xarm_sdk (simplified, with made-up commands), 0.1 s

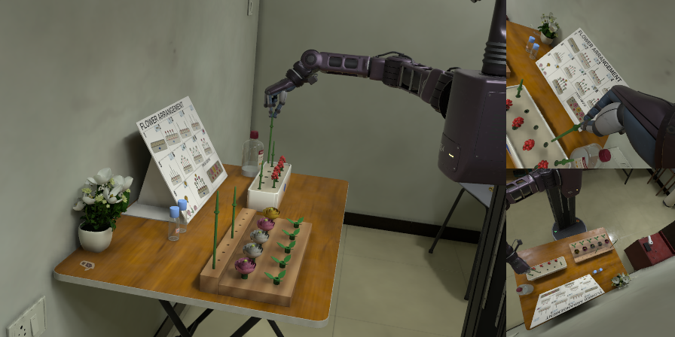R 488 -523 250, 8 2 -100, 98 16 9, 0, tips 13 32 105, 14 45 106, 6 36 58, -8 34 51, -18 34 46. Base. Camera 559 1144 616, -1 -95 -31, -100 -1 7
arm.set_servo_cartesian([487.7, -523.0, 249.8, 175.1, -0.2, 99.0])
arm.set_gripper_position(0)
arm.move_thumb(12.5, 31.8, 105.1)
arm.move_index(13.7, 44.6, 105.9)
arm.move_middle(5.5, 36.5, 57.9)
arm.move_ring(-8.5, 34.4, 51.0)
arm.move_little(-18.4, 34.0, 45.9)
base.move(0.0, 0.0, 0.0)

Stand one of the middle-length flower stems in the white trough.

arm.set_servo_cartesian([486.7, -524.2, 246.3, 175.1, -0.2, 98.9])
arm.move_thumb(13.5, 38.7, 103.1)
arm.move_index(14.2, 38.8, 103.7)
arm.move_middle(5.5, 36.5, 57.8)
arm.move_ring(-8.6, 34.1, 51.3)
arm.move_little(-18.2, 34.1, 45.8)
base.move(0.0, -0.1, 0.0)
